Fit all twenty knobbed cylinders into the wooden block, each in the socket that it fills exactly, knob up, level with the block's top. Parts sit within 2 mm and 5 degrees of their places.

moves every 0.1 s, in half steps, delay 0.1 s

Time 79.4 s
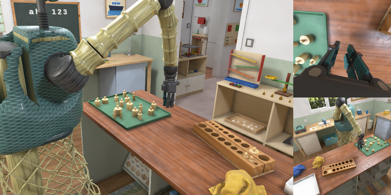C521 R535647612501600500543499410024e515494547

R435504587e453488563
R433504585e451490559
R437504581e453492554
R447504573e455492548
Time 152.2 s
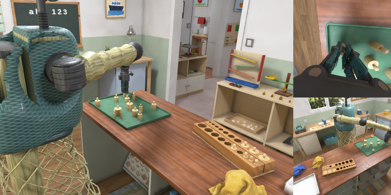C521 R459667723500600500543500410006e483569614

R502500504
R503488503e512480492
R504470498
R512446489
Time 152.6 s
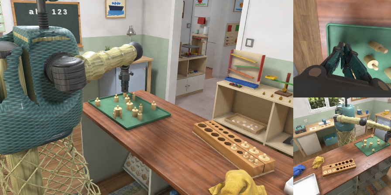C521 R459665723501600500543500410005e484567613

R522430474
R539432452e565420450
R555444434
R564460423
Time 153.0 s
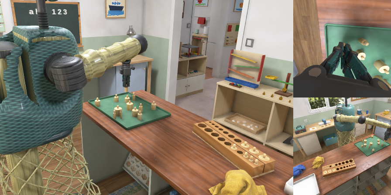C521 R465650715501600501543501410005e497552604

R567474418e576434425
R567486415e576450423
R567494415e568454422
R568500413e564458421
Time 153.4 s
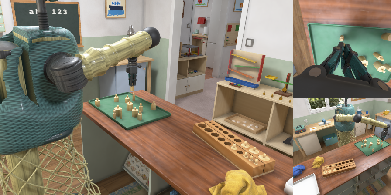C521 R478644699501600501543501410005e509544592

R568502413e561460418
R568504413e557464417
R568506413e554468414
R568504413e549470413
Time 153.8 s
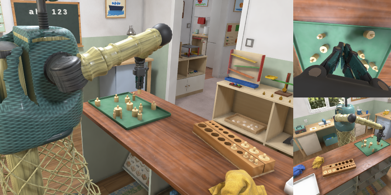C521 R494644677501600501543501410005e526538570

R569502415e545470412
R567504415e541470411
R567504415e538472408
R569504415e535476406
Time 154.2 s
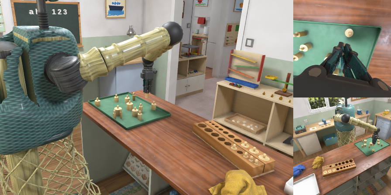C521 R506644660500600501543501410005e533535556

R568504416e532478403
R565502416e528480405
R565502416e525484405
R565502416e520484404
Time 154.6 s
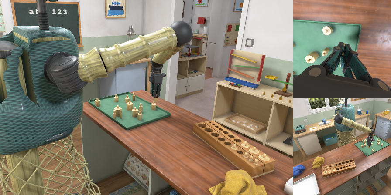C521 R523644638500600501543501410005e543533531

R567504415e517486401
R568504416e514488398
R568504416e510490400
R567504418e507494400
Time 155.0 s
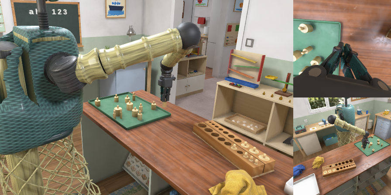C521 R536644621500600501543501410005e546533516

R565502416e503496399
R565502416e500498399
R567502415e497500400
R567504418e494500404
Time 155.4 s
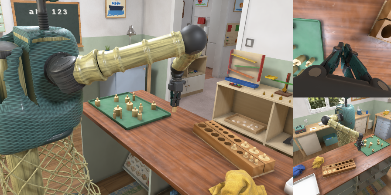C521 R552644599500600501543501410005e548535491

R567506418e491504404
R567502418e488506404
R565502416e485508407
R565504416e483510410
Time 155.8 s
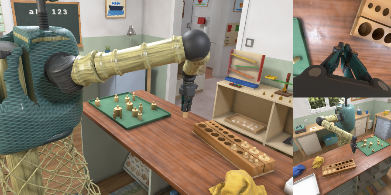C521 R567644580501600501543501410005e546538473

R565504416e480510411
R568502416e479512415
R567502418e478514419
R567504418e476516421
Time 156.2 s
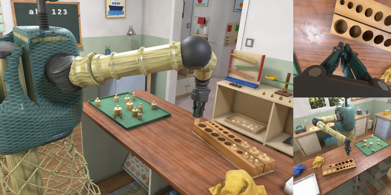C521 R581644561500600501543500410005e543541457

R565504416e475516425
R567502418e474514429
R567502418e474518432
R567502418e475516438
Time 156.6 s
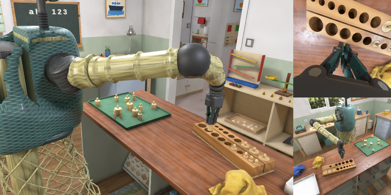C521 R594644544500600501543500410005e540545448

R567504418500500500500e475518441
R567502418e478518449
R565504416e478518452
R561506424e480514459
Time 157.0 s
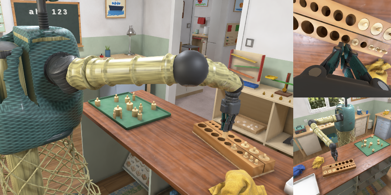C521 R610644522500600501543501410005e536550438

R552512434e485512468
R539522452e488514474
R525530471e492514479
R512530489e493510483
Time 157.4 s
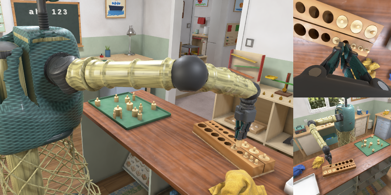C521 R620647508500600501543501410005e536552436

R503526500e493510483
R499514507
hold
R498498506
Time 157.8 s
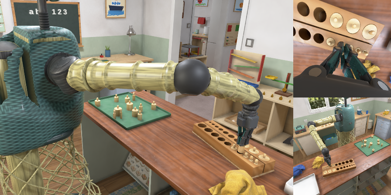C521 R622652507500600501543500410005e536553437

hold
hold
hold
R499500507
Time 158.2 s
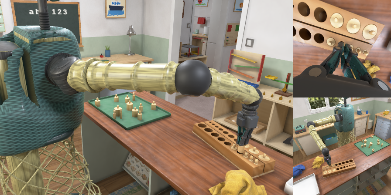C521 R621652507501600501543500410005e536553437

R496498507
hold
hold
hold
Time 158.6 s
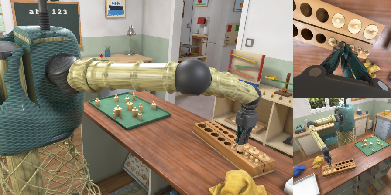C521 R621651508501600501543500410005e536552437

hold
hold
hold
hold
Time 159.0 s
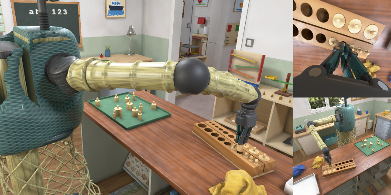C521 R621651508501600500543500410005e536553437

hold
R505506497
R507508495
hold
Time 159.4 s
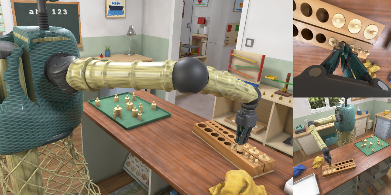C521 R621651508501600500543500410005e536553437

R504504498
hold
hold
hold
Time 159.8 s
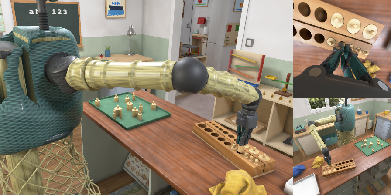C521 R621652507501600501543500410005e536553437

R500504503
R500504503
R502506504
R502508504
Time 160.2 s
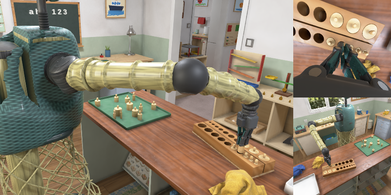C521 R621652507501600501543500410005e536553437

R499508504
R499508504
R499508504
R499512504
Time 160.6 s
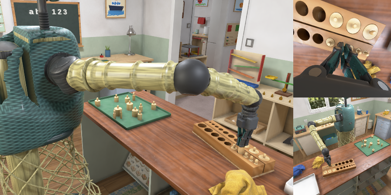C521 R622653507501600501543500410005e537553437

R500516503
R500520503
R502526501
R501530498499500502500
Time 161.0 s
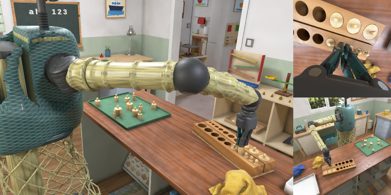C521 R621654507502600500543499410005e537553438

R504534495
R505538494
R507510498500500500500
hold
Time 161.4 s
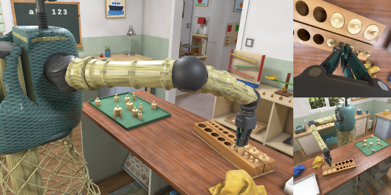C521 R621654508502600499543498410005e537553438

hold
hold
hold
R504508501
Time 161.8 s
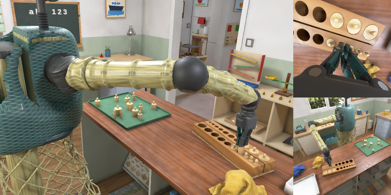C521 R621654508502600499543498410005e537553438

R504504501
R504500501
R504496501
hold
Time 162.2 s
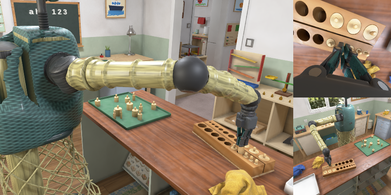C521 R622653508502600499543498410004e537553438

hold
hold
hold
hold
